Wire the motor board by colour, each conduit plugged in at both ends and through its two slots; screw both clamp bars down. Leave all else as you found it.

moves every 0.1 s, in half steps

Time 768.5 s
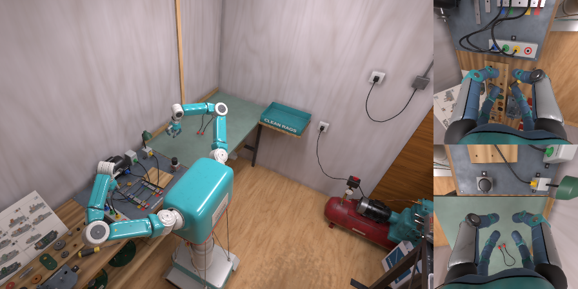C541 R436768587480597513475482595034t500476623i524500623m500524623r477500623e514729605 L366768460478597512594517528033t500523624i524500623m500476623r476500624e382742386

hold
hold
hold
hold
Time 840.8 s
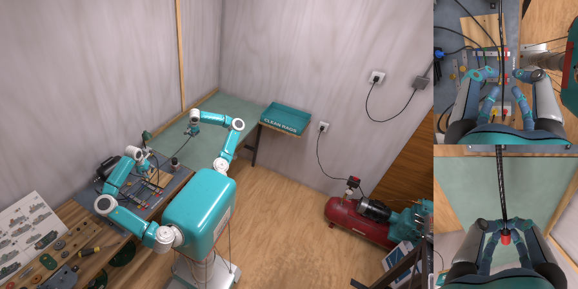C541 R468777599491595529482470594013t500490622i509500621m500518624r483500624e543747585 L409776507516596524596479519035t500524623i524500623m500476623r476500623e379751431

L559522602
L560528597
L557530583
L535518549
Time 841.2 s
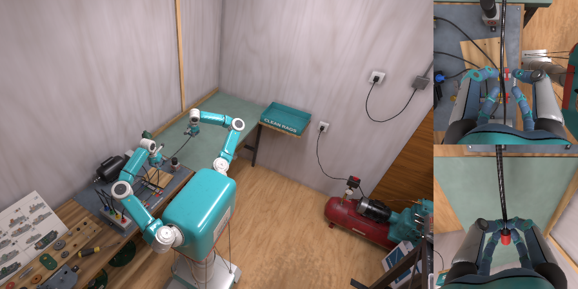C541 R468777599491595529483470594013t500490622i509500621m500518624r483500624e543747586 L421782529516596523596479519035t500524623i524500623m500476623r476500623e392752450

L512504516
hold
hold
hold
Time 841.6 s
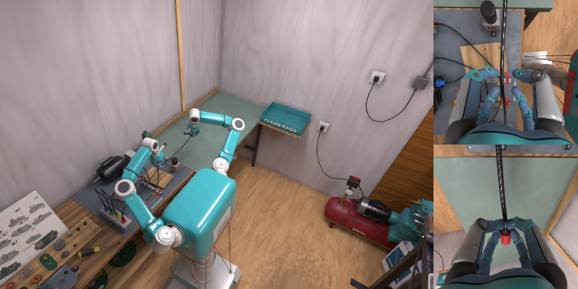C541 R468777599491595529482470594013t500490622i509500621m500518624r483500624e543747586 L423783531516596524596479519035t500524623i524500623m500476623r476500623e394752452

hold
L502496499498500501500
L503498510491504508500
L504502519483508514500
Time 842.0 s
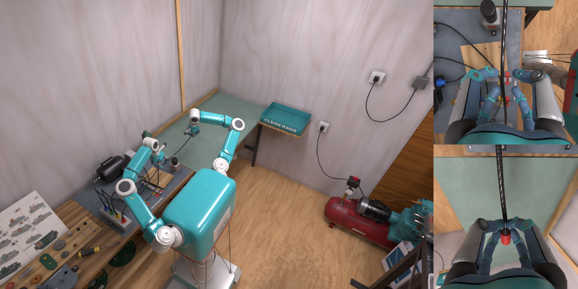C541 R468777599491595529482470594013t500490622i509500621m500518624r483500624e543747586 L422783531515596523596480519035t500524623i524500623m500476623r476500623e396752454

L504502516485506511500
L501502506493502504500
L500502500
hold
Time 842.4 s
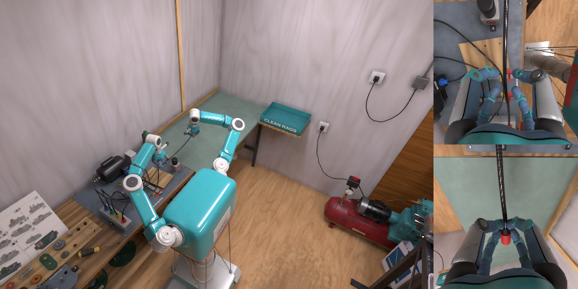C541 R468777599491595529482470594013t500490622i509500621m500518624r483500624e543747586 L423784534510599514598488517035t500524623i524500623m500476623r476500623e402750458

hold
hold
hold
hold
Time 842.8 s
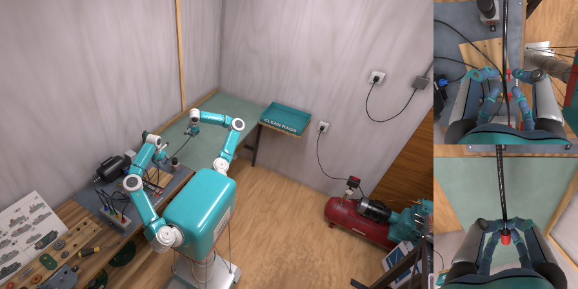C541 R468777599491595529482470594013t500490622i509500621m500518624r483500624e543747586 L423784534510599514598488517035t500524623i524500623m500476623r476500623e402751458

L500504500
L500510500500498500500
L500510500500496500500
L501508502
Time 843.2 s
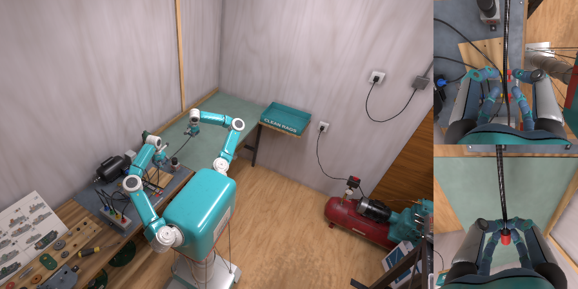C541 R468777599491595529482470594013t500490622i509500621m500518624r483500624e543747586 L422786534510599514598488518035t500524623i524500623m500476623r476500623e401752458

L501506502501498502500
hold
L502500499
hold
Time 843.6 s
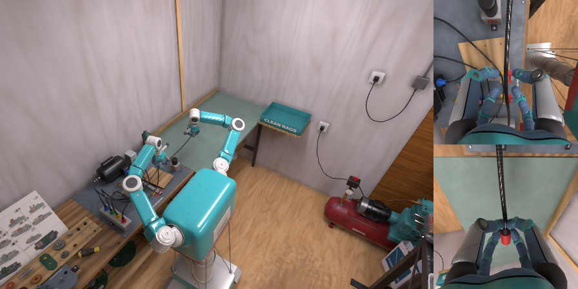C541 R468777599491595529482470594013t500490622i509500621m500518624r483500624e543747586 L422787534509599515598488519035t500524623i524500623m500476623r476500623e401752458

hold
hold
Lt500491500i492500500m500509500r509500500
L502498499t500488500i488500500m500513500r512500500
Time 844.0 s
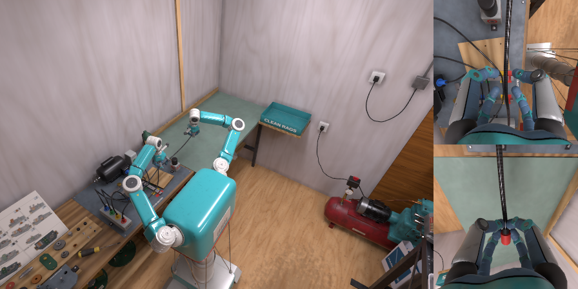C541 R468777599491595529482470594013t500490622i509500621m500518624r483500624e542747586 L422787534509599515598488519033t500522623i523500623m500477624r477500624e401752458

Lt500492500i492500500m500508500r508500500
Lt500495498i492500497m500508497r508500497
L502498499t500498499i496500499m500504499r504500499
Lt500497499i495500498m500505498r505500498
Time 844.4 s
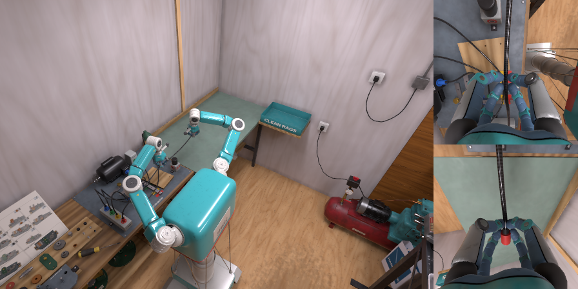C541 R468777599491595529482470594013t500490622i509500621m500518624r483500624e542747586 L423788534509599515598488519013t500513622i514500622m500487623r487500622e401752458

Lt500493497i491500496m500510496r509500496
Lt500490495i486500493m500515492r515500492
hold
hold
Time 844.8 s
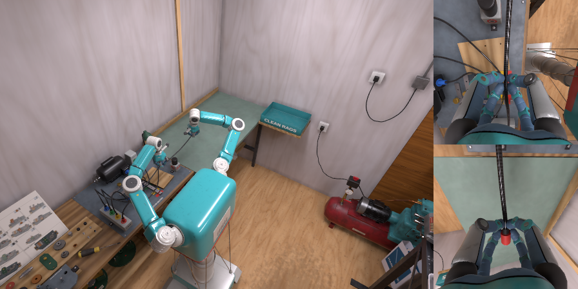C541 R468777599491595529482470594013t500490622i509500621m500518624r483500624e542747586 L423788534509599515598488519009t500511622i512500622m500489622r489500622e401752458

R496502489 L497506490497514499500
R487510477 L491518480495530499500
R480518465499500498500 L484532472491548496500
R476526458500500496500 L480546465487564494500
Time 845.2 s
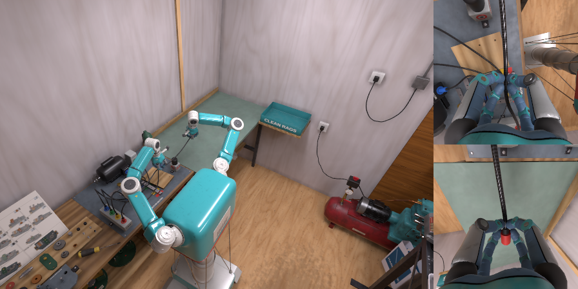C541 R466780595491595529482470594013t500490622i509500621m500518624r483500624e540746586 L420792530513599508599487498009t500511622i512500622m500489622r489500622e399756457

R472534451499500494500 L479558459482566492500
R469538446497500495500 L478566453478560494500
R466540441497500495500e451488507 L476570449479544496500
R464540438498500497500e443486505 L475572445480528498500e473532481
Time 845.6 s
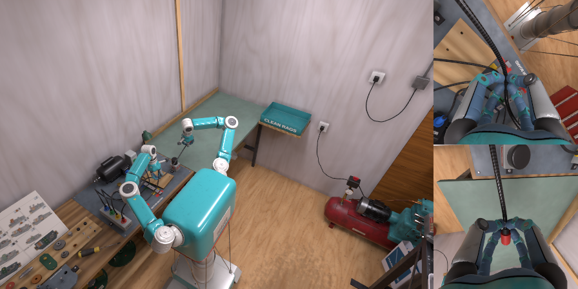C541 R460787585495596528481472594014t500490622i509500621m500518624r483500624e530745588 L416804522517598489590480461009t500511622i512500622m500489622r489500622e395765456

R462534434498500497500e436488505 L471568441483518498500e468522472
R462532434498500497500e429490504 L469562437484514500500e466524469
R462528434498500497500e426490499 L470552436486512499500e467522466
R462524434498502497500 L469542437487512498500e468506465
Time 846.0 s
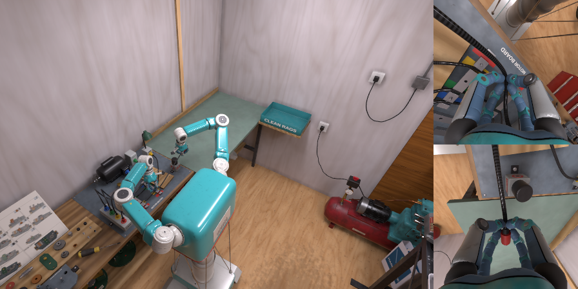C541 R450796569498596526480474594014t500490622i509500621m500518624r483500624e515742589 L408821507516595473583473452009t500511622i512500622m500489622r489500622e388770450

R465524439498502497500 L469526437490508499500e467498459
R468528449498500497500 L469510437496504500500e463494447
R472538456497500495500 L468502440e463498443
R474546459499502494500 L468498444501500502500
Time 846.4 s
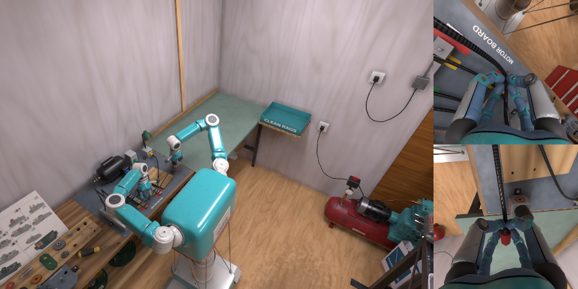C541 R442804557502597525480476595014t500490622i509500621m500518624r483500624e499742587 L401825493515594469581470449009t500511622i512500622m500489622r489500622e380769439

R476556463498502492500 L470500448505490504500
R477560467496500493500 L470502452511478507500
R479560471496500493500 L473508458519466512500
R482558473498500492500 L477514465523456517500
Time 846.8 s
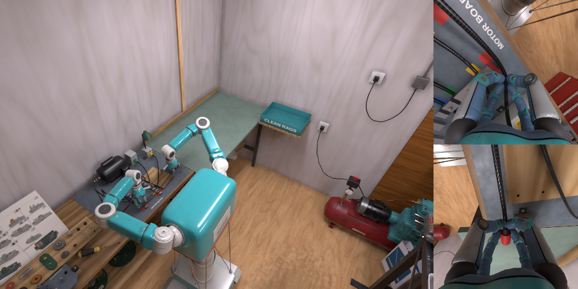C541 R438816550507597523479479595014t500490622i509500621m500518624r483500624e485747584 L395826484514596476587477458009t500511622i511500622m500489622r489500622e373769424

R488554479498500492500 L481518472524452521500
R491546484497502495500e478518499 L484520479522454522500e486510443
R493530488498502497500e478516494 L486516487516464516500
R494516490 L489508493509476511500
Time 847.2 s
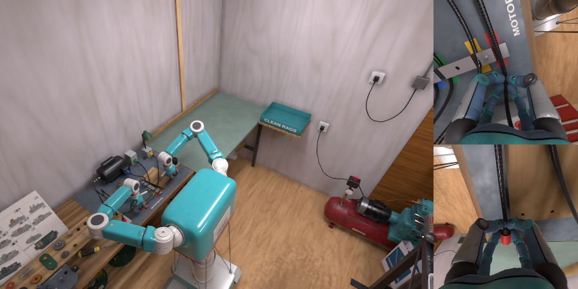C541 R435828545513597521479482596014t500490622i509500621m500518624r483500624e477753582 L390831479503600497599496490009t500511622i511500622m500489622r489500622e369770411

R497508495 L493504495504488507500
L499502498502496503500
R502498499 L499498498501498502500
hold
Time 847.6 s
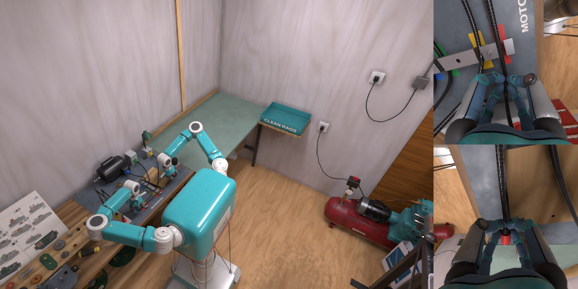C541 R434829545513597521479482596014t500490622i509500621m500518624r483500624e476754582 L389832479500600499600500496009t500511622i511500622m500489622r489500622e369770410

L502496499
hold
hold
hold
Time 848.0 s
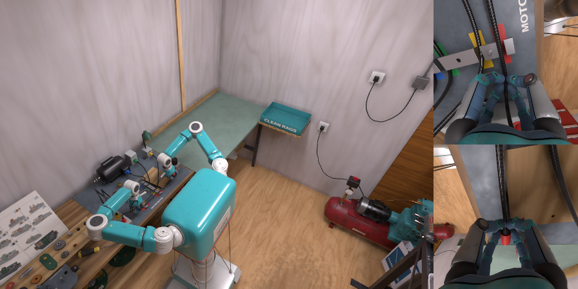C541 R434829544513597521479482596014t500490622i509500621m500518624r483500624e476754582 L389832479500600499600500496009t500511622i511500622m500489622r489500622e369770410

R503500501 L503500498
R503504501 L505504497
R503506501 L503508498
R503508501 L502508499
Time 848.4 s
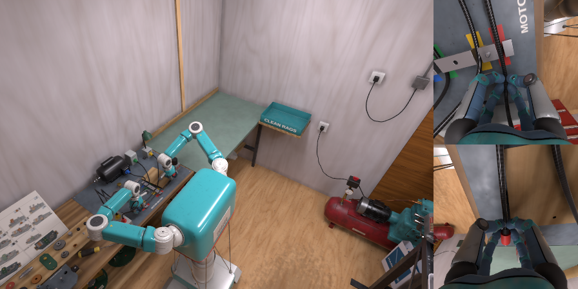C541 R434831545513597521479482596014t500490622i509500621m500518624r483500624e476754582 L389833478500600499600500496009t500511622i511500622m500489622r489500622e369770410

R503508501 L502508499
R503508501 L502510499
R502508499 L502508499
R502506499 L501506497
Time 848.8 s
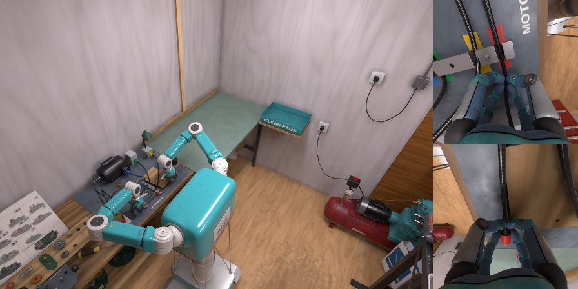C541 R434833545513597521479482596014t500490622i509500621m500518624r483500624e475756582 L389836479500600499600500496009t500511622i511500622m500489622r489500622e369772411

R502504499 L501504497
L502502499
L502500499
R502498499
hold
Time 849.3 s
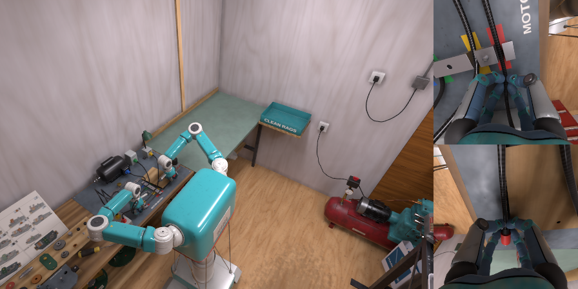C541 R434834545513597521479482596014t500490622i509500621m500518624r483500624e475756582 L389837479500600499600500496009t500511622i511500622m500489622r489500622e369772411

hold
L509498495501474502500
L516498491501446502500
R501498497 L517498490503438501500
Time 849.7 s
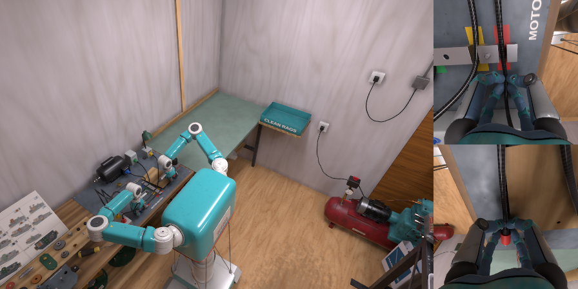C541 R434834545513597521479482596014t500490622i509500621m500518624r483500624e475756582 L391837478500600499599500516009t500511622i511500622m500489622r489500622e369772410

L517498490503438501500
R500496496 L516496491501436502500
L517496493500438500500
L518496495500440500500
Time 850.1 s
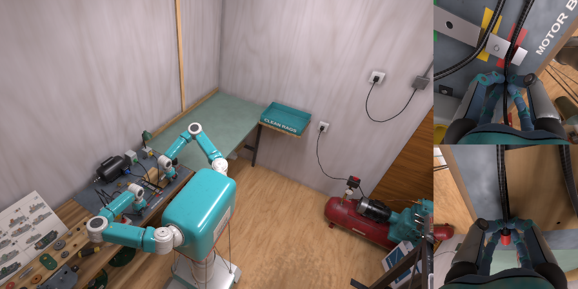C541 R434834544513597521479482596014t500490622i509500621m500518624r483500624e475756582 L395837476500600500577500564009t500511622i511500622m500489622r489500622e369773409

L516498496501442502500
L512498497501444502500
L512498497501450502500
L508496498500468500500
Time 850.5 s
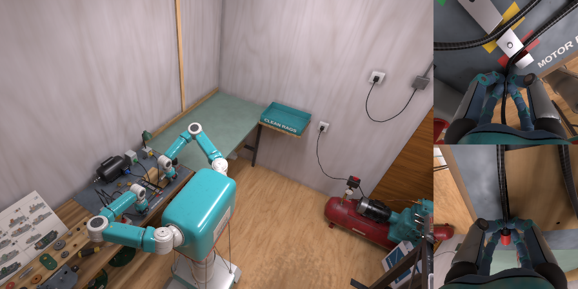C541 R434834544513597521479482596014t500490622i509500621m500518624r483500624e475756582 L397837476499600500547501588009t500511622i511500622m500489622r489500622e369773410

L503496498502488499500
R502498499
hold
hold
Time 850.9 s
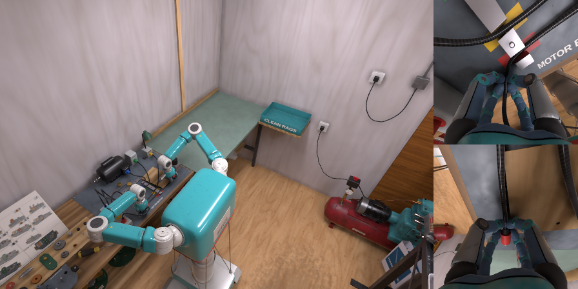C541 R434834544513597521479482596014t500490622i509500621m500518624r483500624e474756582 L397837476500600500545500589009t500511622i511500622m500489622r489500622e369773410

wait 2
Lr512500493
Lt500496497i494500496m500507496r507500496
Lt500505500i503500500m500497500r496500500
Lt500510501i510500501m500490501r489500501
Lt500511502i512500502m500488502r488500502
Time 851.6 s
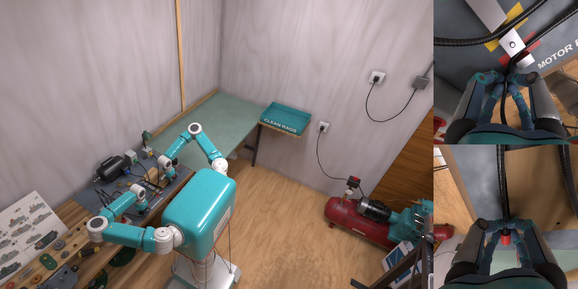C541 R434834544513597521479482596014t500490622i509500621m500518624r483500624e474756582 L397837475500600500545500589018t500516622i515500622m500485622r484500622e369773410

Lt500511502i511500502m500488502r489500502
Lt500505501i506500501r495500501
Lt500502500m500498500
Lm500501500
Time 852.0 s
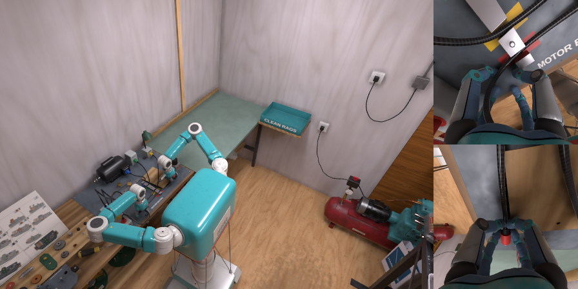C541 R434834544513597521479482596014t500490622i509500621m500518624r483500624e474756582 L397837475500600500545500589033t500523623i524500623m500477623r478500623e369773410

Li499500500
L502494499t500499500
L501486502
L500476504
L497468511
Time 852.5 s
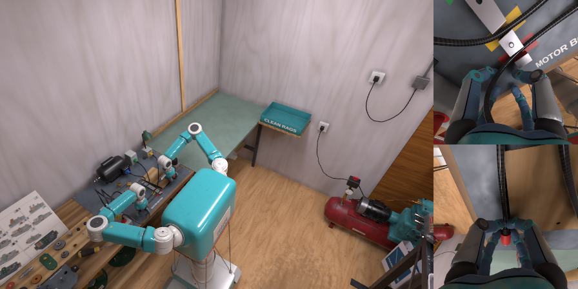C541 R434834544513597521479482596014t500490622i509500621m500518624r483500624e474756582 L397834476500600500545500589031t500522623i523500623m500478623r478500623e369772410

L494464517
L492462526
L492462530e508476526
L496476521
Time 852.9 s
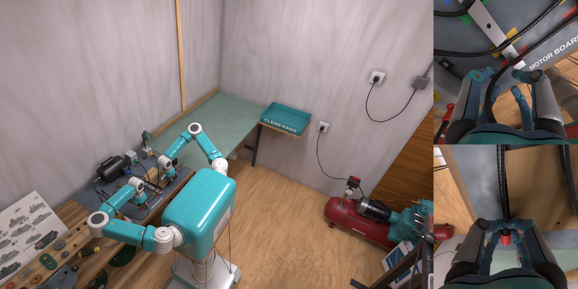C541 R434834544513597521479482596014t500490622i509500621m500518624r483500624e474756582 L395827481500600500545500589031t500522623i523500623m500478623r478500623e370767414

L498490508
hold
Li499500499
Li498500499
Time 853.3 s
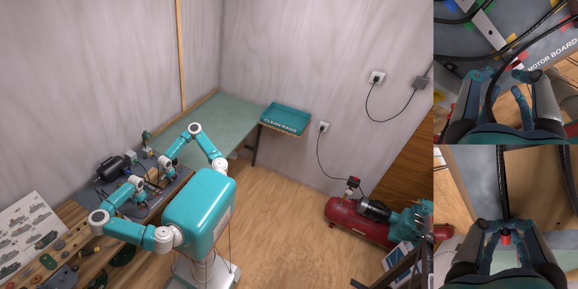C541 R434834544513597521479482596014t500490622i509500621m500518624r483500624e474756582 L395826483500600500545500589031t500522623i523500624m500478623r478500623e370766415

hold
L502496499t500504500i502500500m500496500r496500500
L502490499t500512500i513500500m500488500r488500500
L502482499t500517500i521500499m500483500r483500500
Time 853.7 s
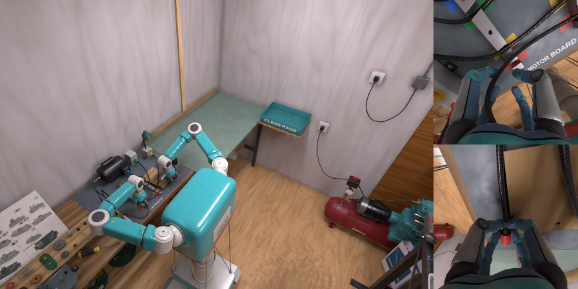C541 R434834544513597521479482596014t500490622i509500621m500518624r483500624e474756582 L395825482500600500545500589038t500526623i525500623m500475623r474500623e370766415

R502492499 L502478499500504500500i521500498
R502484499 L503474501500510500500i510500500r489500500
R504470500 L503468501501520502500i502500500r493500499
R507458500 L505462501501530502500i497500501
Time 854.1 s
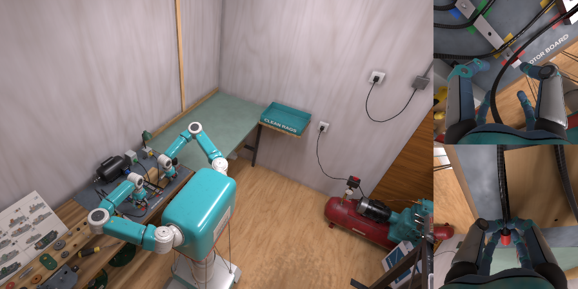C541 R434831544513597521479482596014t500490622i509500621m500518624r483500624e475754582 L395820483499600500552500585065t500540623i542500623m500461623r460500623e371763415

R507446500 L505456501502540499500
R509438504 L506452503502548499500
R512436514 L505452501502550499500
R518438524501500502500 L506452503502548499500r501500500
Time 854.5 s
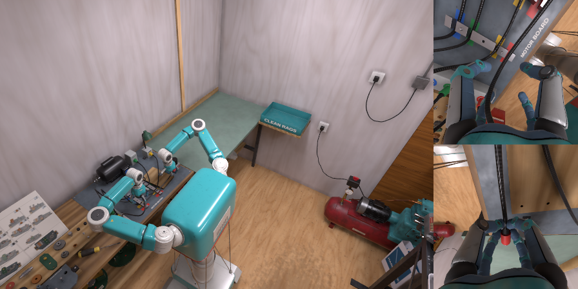C541 R436818546513597521479482596014t500490622i509500621m500518624r483500624e481748583 L396810483500600502578499563066t500540623i540500623m500461623r457500623e371760415

R527440535501498506500 L506450503503546501500
R534442547502498508500 L507448505503546501500r502500501
R539444560503500510500 L507446505502538499500r502500501
R543446570504500511500 L507446508502530499500r503500501
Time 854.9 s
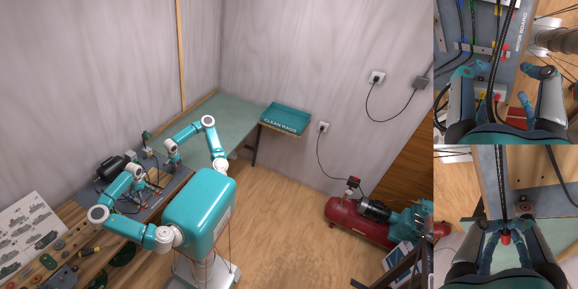C541 R442807555508597522479480596014t500490622i509500621m500518624r483500624e497743587 L397801484501600503593498536066t500540623i540500623m500461623r458500623e372756415

R545446574506500510500 L507444508500522500500r502500500
R547446574506498510500 L508440509500516500500r502500500
R547448574504498511500 L508438509
R545448574504500511500 L509436511500504500500
